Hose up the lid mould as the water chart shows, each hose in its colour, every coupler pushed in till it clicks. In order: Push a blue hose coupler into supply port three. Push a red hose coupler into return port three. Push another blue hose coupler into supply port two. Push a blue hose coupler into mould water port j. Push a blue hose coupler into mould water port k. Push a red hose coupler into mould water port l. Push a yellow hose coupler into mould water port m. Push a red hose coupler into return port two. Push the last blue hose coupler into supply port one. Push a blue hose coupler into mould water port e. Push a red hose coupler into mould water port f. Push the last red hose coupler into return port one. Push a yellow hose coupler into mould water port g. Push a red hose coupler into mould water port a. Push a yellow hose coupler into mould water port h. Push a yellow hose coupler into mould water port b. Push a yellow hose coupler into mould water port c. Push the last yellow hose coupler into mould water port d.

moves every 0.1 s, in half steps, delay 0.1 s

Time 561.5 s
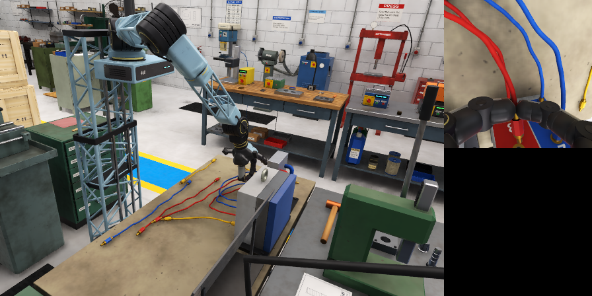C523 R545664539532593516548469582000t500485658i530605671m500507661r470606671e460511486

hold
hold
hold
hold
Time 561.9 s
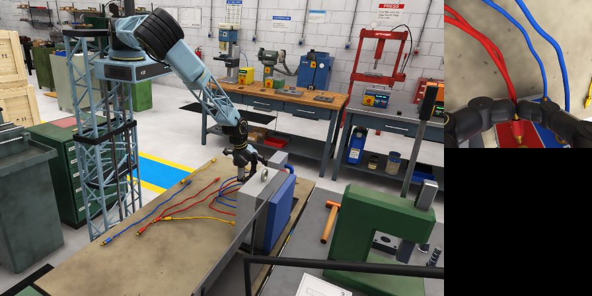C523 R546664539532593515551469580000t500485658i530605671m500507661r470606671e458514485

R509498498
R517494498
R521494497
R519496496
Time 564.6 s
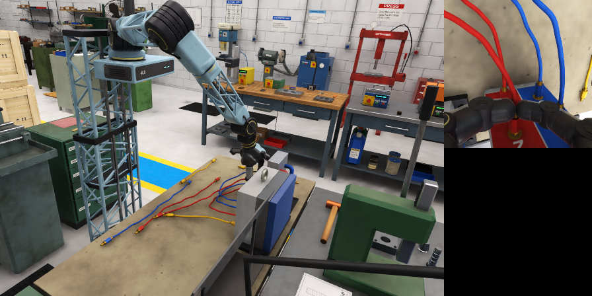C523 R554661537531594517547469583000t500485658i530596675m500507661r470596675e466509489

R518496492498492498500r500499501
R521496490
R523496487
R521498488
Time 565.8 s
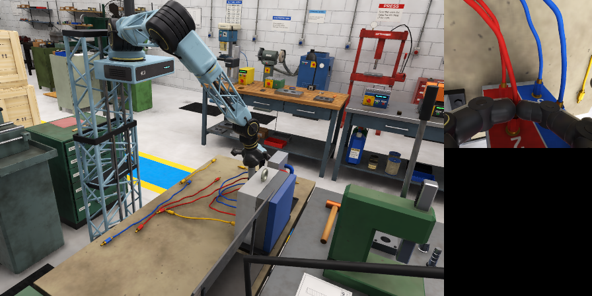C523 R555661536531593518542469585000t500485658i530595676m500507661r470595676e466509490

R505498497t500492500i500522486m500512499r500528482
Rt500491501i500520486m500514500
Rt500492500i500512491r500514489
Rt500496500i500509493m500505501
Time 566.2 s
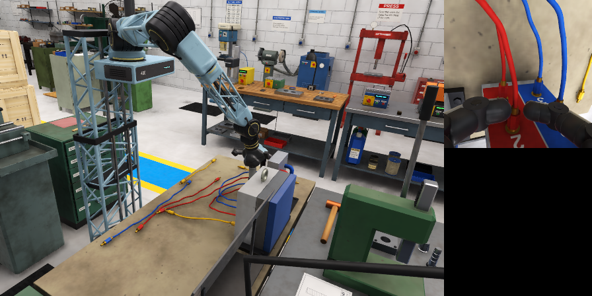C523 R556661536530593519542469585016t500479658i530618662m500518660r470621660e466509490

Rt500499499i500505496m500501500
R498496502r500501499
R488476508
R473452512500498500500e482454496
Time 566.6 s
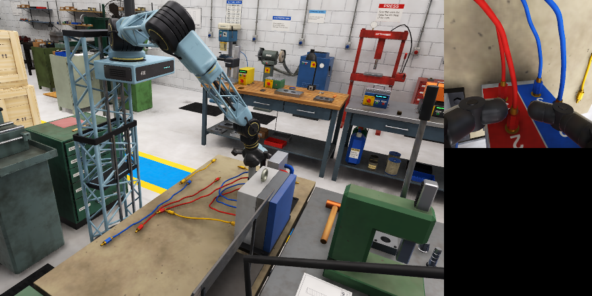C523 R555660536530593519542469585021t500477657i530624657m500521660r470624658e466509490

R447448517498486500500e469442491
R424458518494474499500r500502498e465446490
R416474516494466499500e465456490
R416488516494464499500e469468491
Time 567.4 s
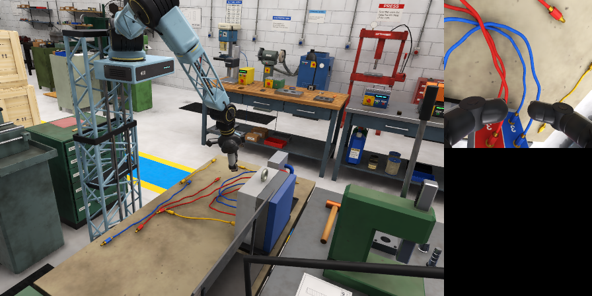C523 R526649542524594523502476597021t500477657i530625657m500521660r470623659e454491487

R434504512495464497500
R434504512495464497500
R434504510495464495500
R434506510495464495500
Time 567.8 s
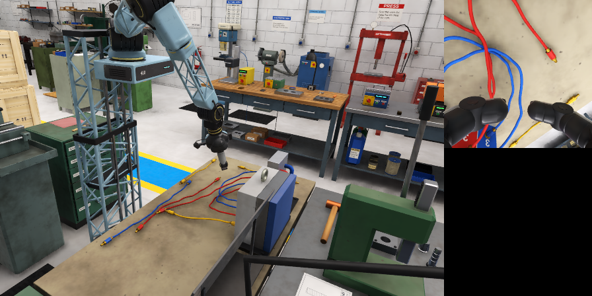C523 R511650545521595525475481595021t500477657i530625657m500521660r470623659e451487486

R434506510497464495500
R436506510497464495500
R436506512497464495500
R434508512497464495500
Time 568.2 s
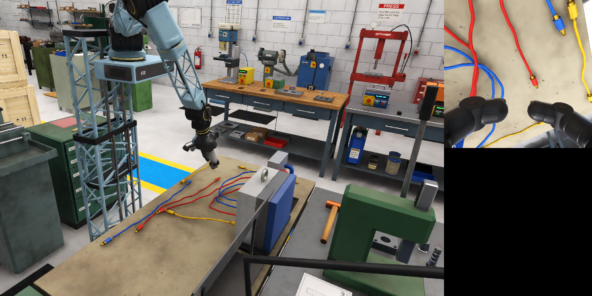C523 R497652547517595527449485585021t500477657i530625657m500521660r470623659e447486485

R432510511497464493500
R432512511499464494500
R428514513499464494500
R428520513499464494500
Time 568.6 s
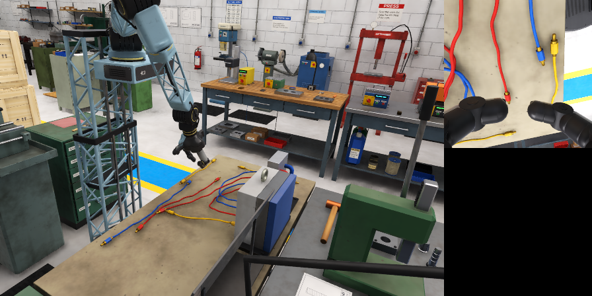C523 R482654549514594530426490567021t500477657i530625657m500521660r470623659e442487483

R433536514499466494500
R444552512499468494500
R468560513501474496500
R490558510500484498500
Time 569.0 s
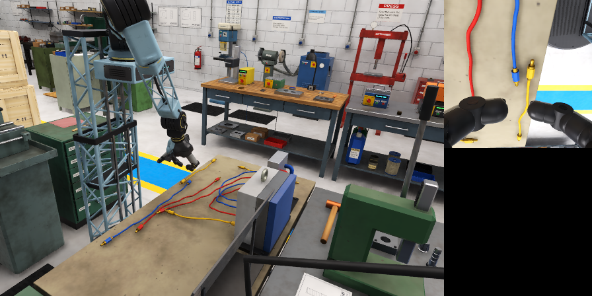C523 R468663552511594533411494546021t500477657i530625657m500521660r470623659e436496478

R501538506
hold
hold
hold
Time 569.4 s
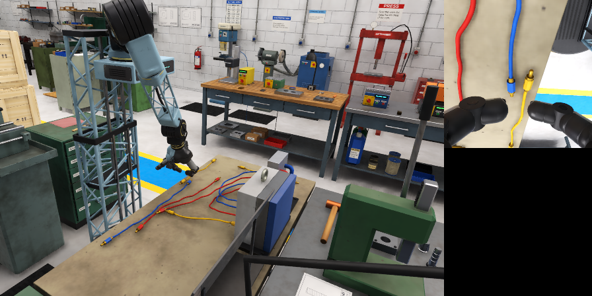C523 R468670553510594533409495542021t500477657i530625657m500521660r470623659e438504477

R511524507500494500500
R517550514500488500500
R519560517500488500500
R514556511498490500500
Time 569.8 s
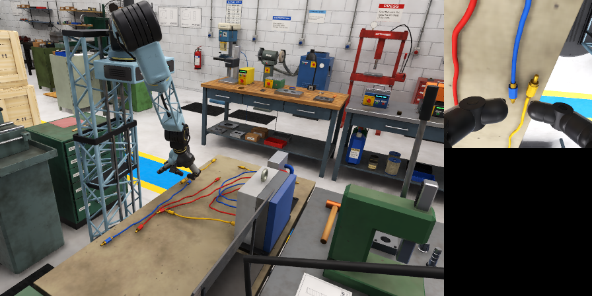C523 R471677555508594534407494536021t500477657i530625657m500521660r470623659e444509479

R503546505
R502536500
R509518496500504500500
R518506494500508500500
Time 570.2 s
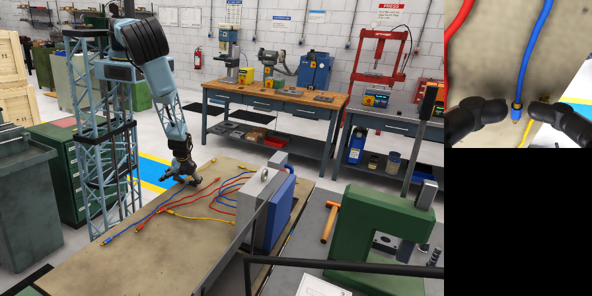C523 R472686556507594534406495534021t500477657i530625657m500521660r470623659e449519480

R520500492500510500500
R518498492500510500500
R509496496
R500494502
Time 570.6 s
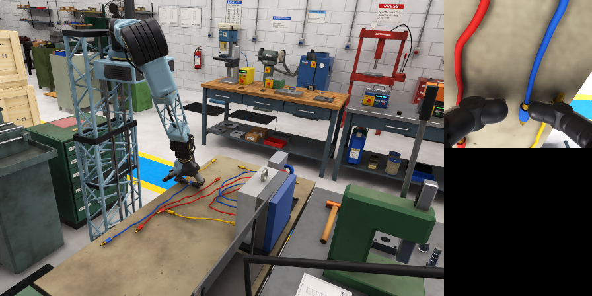C523 R476686554509594533409495540021t500477657i530625657m500521660r470623659e448520480

R496498501
R497506497
R499510496
R499510496
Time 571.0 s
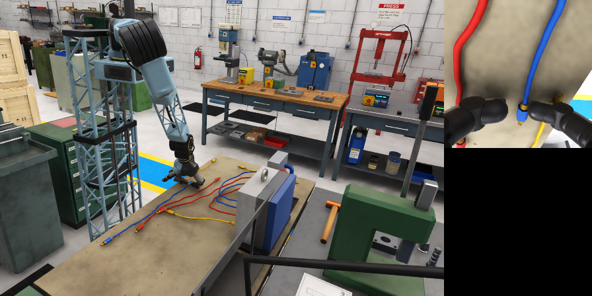C523 R475686554509594533409495540021t500477657i530625657m500521660r470623659e447520479

R498506498
hold
hold
R498472502
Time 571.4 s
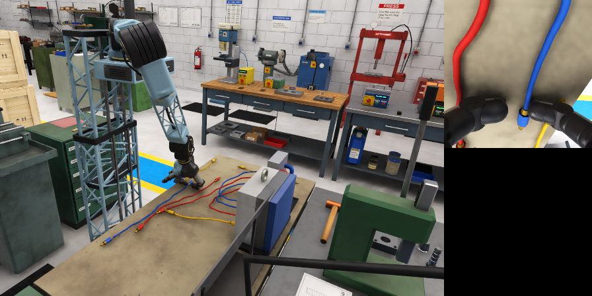C523 R475687554509594533409495540021t500477657i530625657m500521660r470623659e447521479

R496452501500502500500
R491478502
R487516505
R491532502
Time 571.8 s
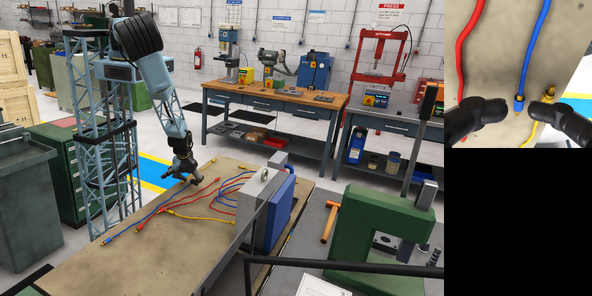C523 R474683554509594533409495541021t500477657i530625657m500521660r470623659e445516479

R498528502
R500516502
hold
hold
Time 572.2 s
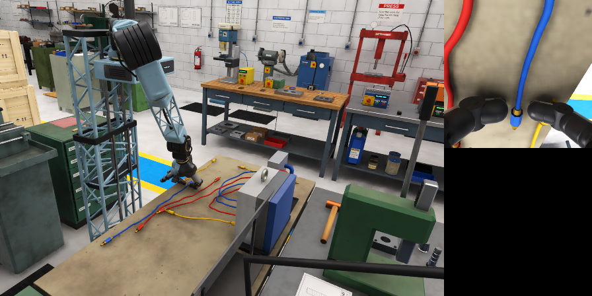C523 R473687555509594533409495541021t500477657i530625657m500521660r470623659e444522478

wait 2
R500502500
R500506500
R500508500
R500500500
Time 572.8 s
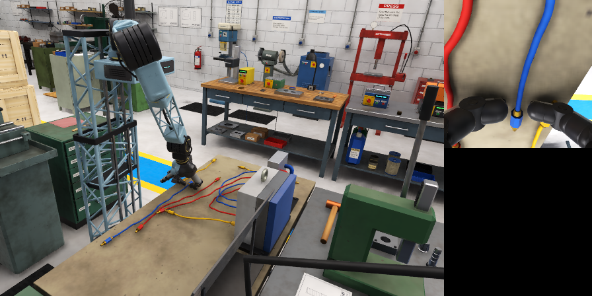C523 R473688555509594533409495541020t500477657i530625657m500521660r470623659e444523478

Rt500500501
Rt500500501
hold
hold
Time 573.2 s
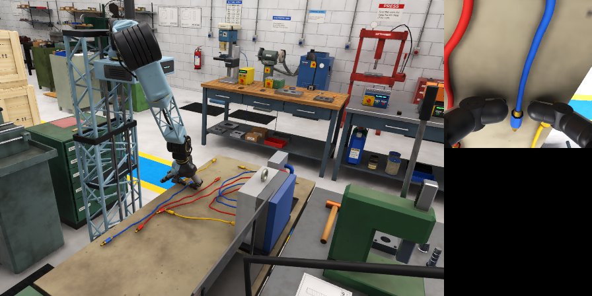C523 R473688554509594533409495541020t500477657i530625657m500521660r470623659e443523478

hold
R499500504
R500500508t500501501m500499500r500502498
Rt500505500m500495500
hold
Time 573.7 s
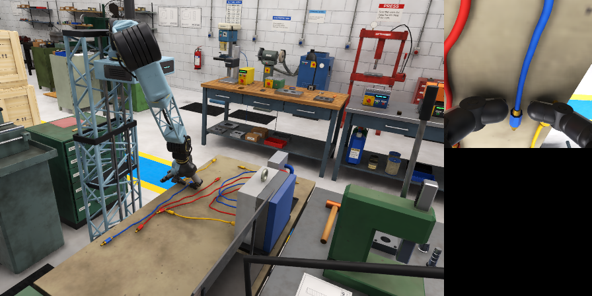C523 R473688555509594533409495541020t500477658i530625657m500521660r470623659e443523478

R500502500m500495500
Rt500503500m500495500
Rt500503500m500495500
Rt500503500m500495500
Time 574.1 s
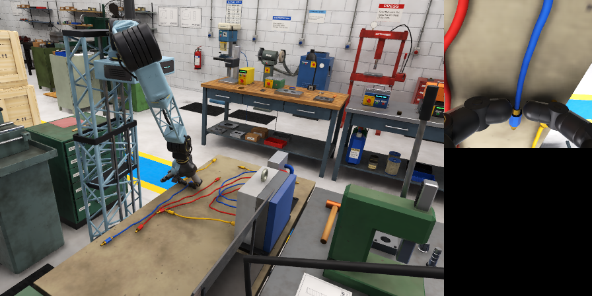C523 R473688555509594533409495541010t500482658i530625657m500515660r470622660e443523478

Rt500504500m500495500
Rt500504500m500495500
Rt500504500m500495500
Rt500502498i500498501m500495497r500502498
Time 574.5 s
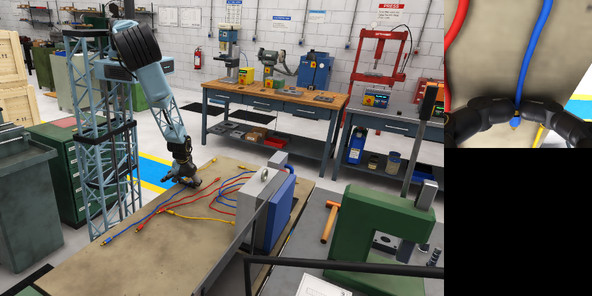C523 R473688555509594533409495541002t500485658i530625657m500511660r470622660e443523478

Rt500506497i500495505m500489494r500498501
Rt500509494i500493506m500484490r500494505
Ri500492506m500485491r500492506
Ri500492506r500494505
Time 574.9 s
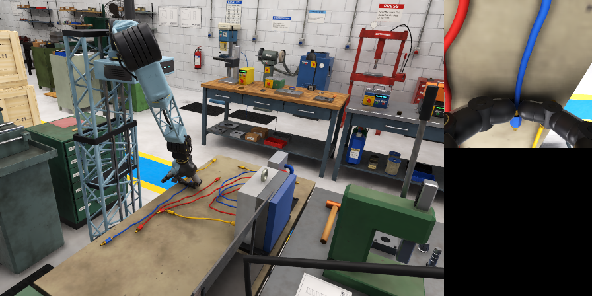C523 R473688555509594533409495541002t500485658i530621660m500510660r470617664e443523478

Ri500492506r500495503
Rt500509495i500492505r500498501
R501498504i500492505r500498501
R506484518500502500500i500492505r500494503
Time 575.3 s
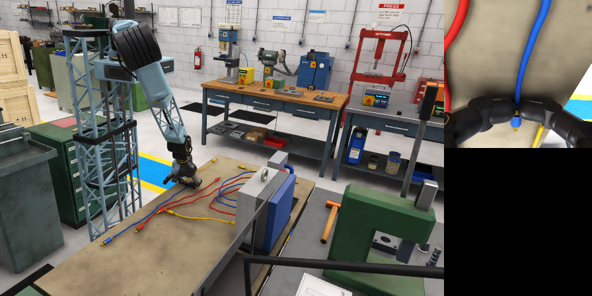C523 R473688555509594533409495541002t500485658i530611668m500510660r470609669e443523478

R511468535500504500500t500508495i500492505m500487492r500494504
R515450551500512502500t500505497i500492505m500491495r500493504
R519436560501524504500t500505498i500493504m500492496r500494503
R523426562503532507500i500496502m500492496r500498501
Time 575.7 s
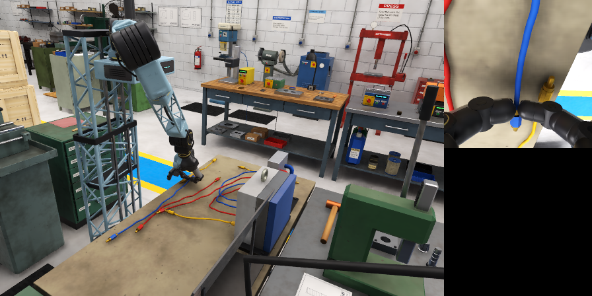C523 R475681562510594533411494545001t500485658i530601673m500509660r470603673e442522477

R528422559503534507500t500506497m500491495r500498501
R529422554503536505500t500507496m500489494r500498501
R528424547503538505500t500508496i500499500m500488493r500498501
R528428541503538505500t500509495m500486492
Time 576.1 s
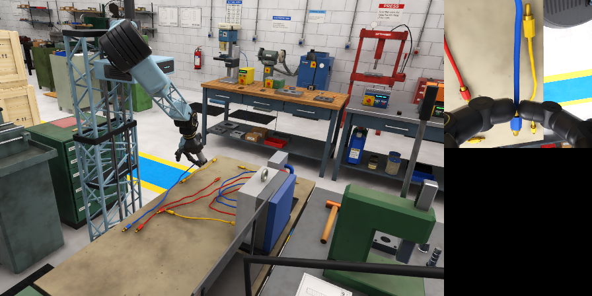C523 R481665575514594531426490566000t500486658i530597676m500509661r470600675e434523475

R533432538505536505500i500498500m500485491r500499500
R541436530505536505500
R549440517505536503500t500509495r500498500
R558450505505538503500r500497501e492516498
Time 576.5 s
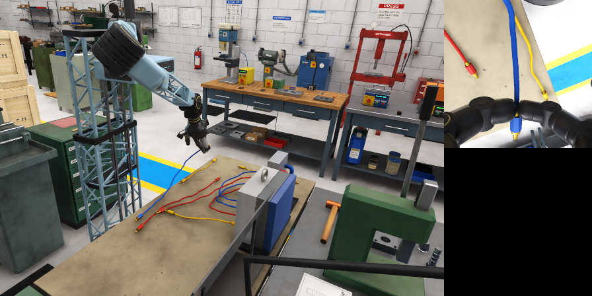C523 R489649583519594529448485584000t500486658i530595676m500509661r470598675e431526474

R565460494505538503500e492520498
R572472481505536503500
R574482471506536501500
R573490467506536501500e496522501
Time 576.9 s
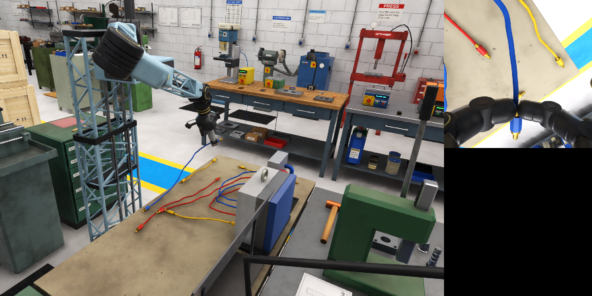C523 R503640582524594526474480595000t500486658i530595676m500509661r470595676e430528474

R572496463506538501500e494530501
R573500457506538501500e492534500
R576502455506538499500e495536503
R578504454506538499500e503532505
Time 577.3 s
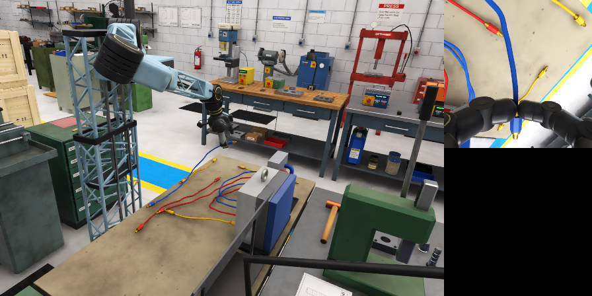C523 R519639574529593523502476597000t500486658i530595676m500509661r470595676e430533474

R581506450504536499500e507534506
R585512449504536499500e514538509
R587516448504534499500e518538510
R580520454504528499500e522538513
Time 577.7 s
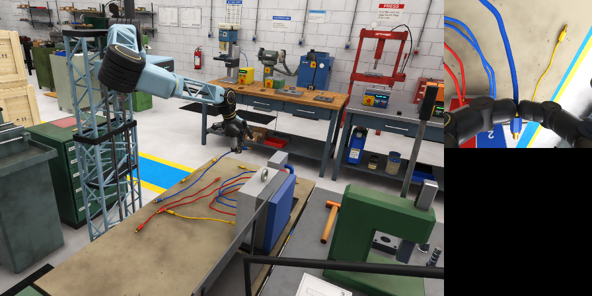C523 R537640563535592517529472591000t500486658i530595676m500509661r470595676e432540476

R568524460502522498500e522532513
R554526469500512498500e520522511
R540522478e517514508
R521514488498500498500e509508504
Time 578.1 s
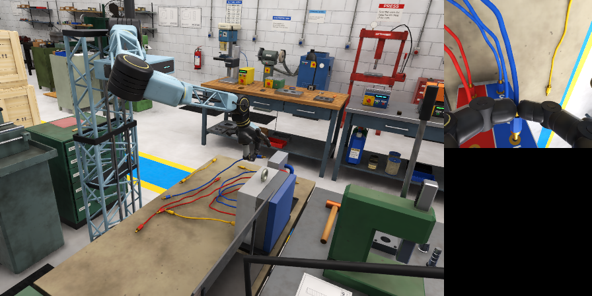C523 R552645554537592514544469584000t500486658i530595676m500509661r470595676e437546478

Rt500508495i500499501m500487492
Rt500507496m500488493r500499500
Rt500504498i500498501m500492496
Ri500499500
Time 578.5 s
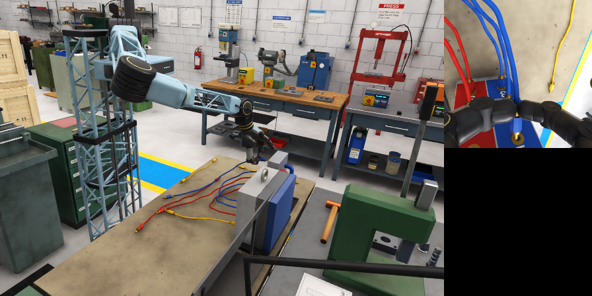C523 R554647552538591514544469585000t500486658i530595676m500509661r470595676e438547479

hold
Rt500505497i500501500
R502500500
R509500498503500505500
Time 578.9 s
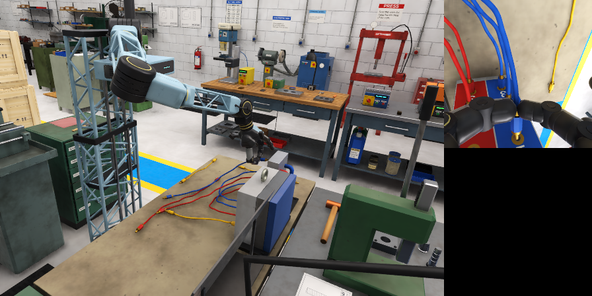C523 R554647552538591514544469585000t500486658i530594676m500509661r470594676e438547479

R515502497504498509500
R519502496504498509500m500491495r500501500
R519502496504498509500m500492495
R513502497
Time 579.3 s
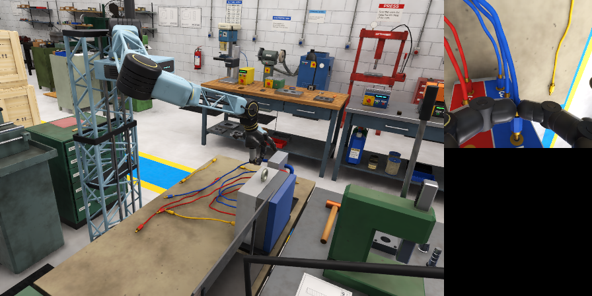C523 R558647552533593517545469584000t500486658i530594677m500509661r470594676e442545480

R511502498502500502500
R507504497
R507504497
R507504497
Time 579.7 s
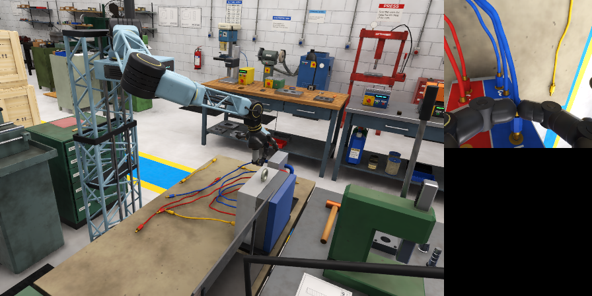C523 R560648551531593518545469584000t500486658i530594677m500509661r470595676e445544481

R507502497
R507498495
R507494495t500506497m500491495e496504499
Rt500507496m500489493e496504499
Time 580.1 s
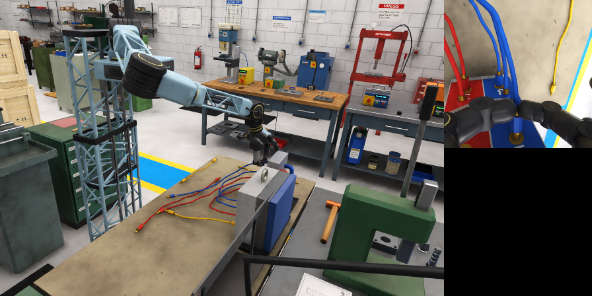C523 R561648551531593518545469584000t500486658i530594677m500509661r470595676e446545481

Rm500488493
Rt500508495m500486492
Rt500509495m500485491
Rt500510494m500484490
hold
R507496495
R508494493500498500500
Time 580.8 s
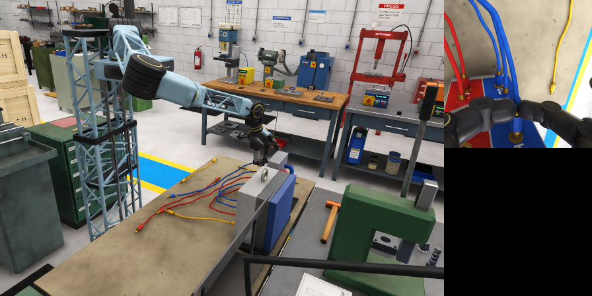C523 R561648551531593518545469584000t500486658i530594677m500509661r470595676e446545481

R508492493
R507494495500498498500
R507494495
hold
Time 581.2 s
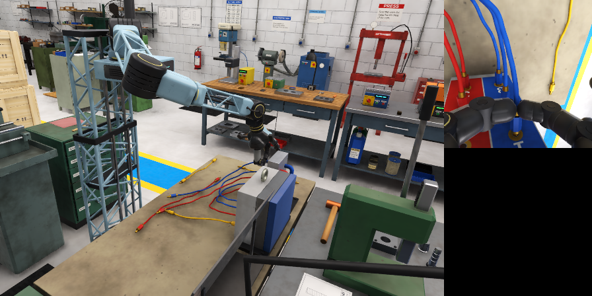C523 R561648550531593519544469584000t500486658i530594677m500509661r470595676e446545481

R507496495
hold
hold
R510496494498498500500
R514494493498496500500
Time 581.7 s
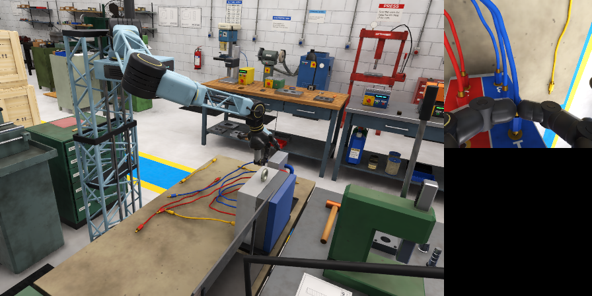C523 R561647550531593519544469584000t500486658i530594677m500509661r470595676e446545481

R517494489500496500500
R521494488500496498500
R523494487
R521496488
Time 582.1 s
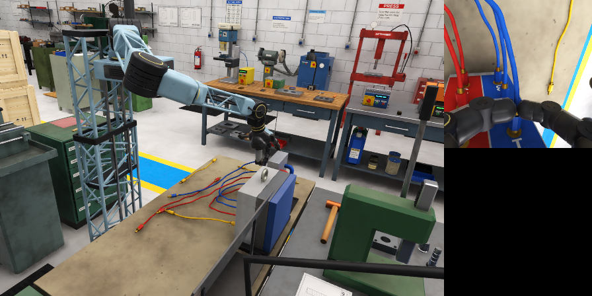C523 R563647550530593520541469586000t500486659i530594677m500509661r470595676e447544482

hold
R519498488
hold
hold
R510498494e498502500
